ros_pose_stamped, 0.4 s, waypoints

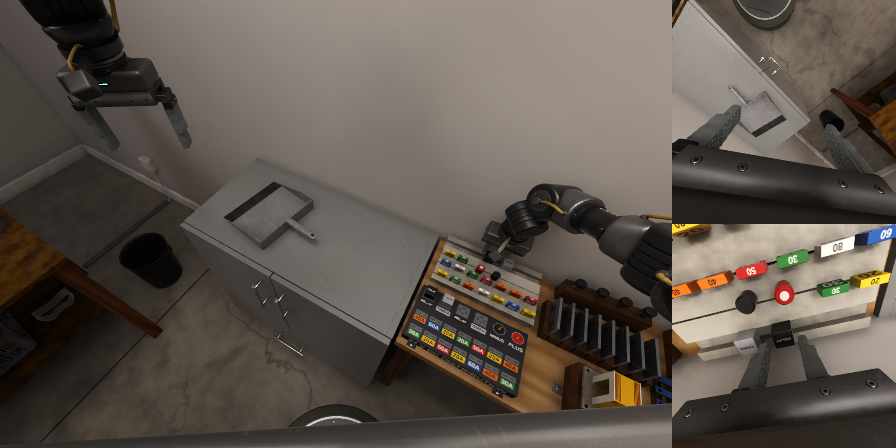R 574 -502 66, 19 -12 -97, 55 83 0, 38. L 552 288 508, 0 0 -100, 0 100 0, 110. Base. Camera 125 -4 806, 62 -3 -79, -5 -100 0
right_pose: {position: {x: 0.5743, y: -0.5019, z: 0.0658}, orientation: {x: 0.287, y: 0.951, z: -0.033, w: 0.108}}
right_gripper: {position: 0.0376}
left_pose: {position: {x: 0.5521, y: 0.2878, z: 0.5075}, orientation: {x: 0.000, y: -1.000, z: 0.000, w: 0.000}}
left_gripper: {position: 0.1100}
base: {forward: 0.0000, left: 0.0000, turn_left: 0.000}

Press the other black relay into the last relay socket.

right_pose: {position: {x: 0.5747, y: -0.5016, z: 0.0387}, orientation: {x: 0.287, y: 0.951, z: -0.033, w: 0.108}}
left_pose: {position: {x: 0.5521, y: 0.2880, z: 0.5075}, orientation: {x: 0.000, y: -1.000, z: 0.000, w: 0.000}}
base: {forward: 0.0001, left: 0.0000, turn_left: 0.000}
